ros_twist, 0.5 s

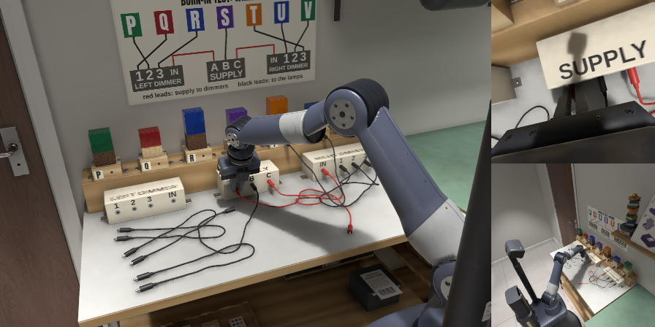R 658 254 49, 40 0 -91, 0 -100 0, 11. Base. Camera -345 546 621, 86 -28 -43, -33 -94 -5

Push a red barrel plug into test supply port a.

twist: {linear: {x: -0.003, y: -0.001, z: 0.001}, angular: {x: 0.01, y: 0.00, z: -0.01}}
gripper: {position: 0.023}
cmd_vel: {linear: {x: 0.000, y: 0.000}, angular: {z: 0.000}}
